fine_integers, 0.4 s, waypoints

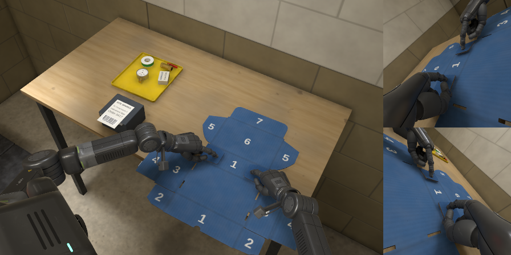R 620 -131 860, 18 20 -96, 64 72 27, 0, tips 33 78 95, 29 112 121, 5 40 64, -10 38 59, -22 38 54. L 605 108 859, 21 -18 -96, -72 63 -27, 0, tips 32 -78 94, 29 -113 121, 6 -40 64, -9 -38 59, -22 -37 55. Base. Camera 5 -254 1870, 54 35 -77, 54 -84 0
61951,-13066,85974,10743,28178,3885,0,3251,7765,9471,2850,11155,12092,519,3982,6404,-972,3776,5877,-2190,3774,5425,60470,10836,85932,-12379,27349,-3820,0,3232,-7805,9427,2884,-11252,12078,555,-4010,6393,-944,-3752,5907,-2169,-3740,5488,0,0,0

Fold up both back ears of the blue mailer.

62399,-16048,88611,10418,27542,5847,0,3243,7760,9469,2966,10874,12253,522,3989,6487,-984,3686,5927,-2138,3733,5469,60651,13655,88484,-11976,26633,-5632,0,3224,-7819,9408,3015,-11310,12044,565,-4065,6363,-945,-3756,5900,-2234,-3735,5562,11,-26,4
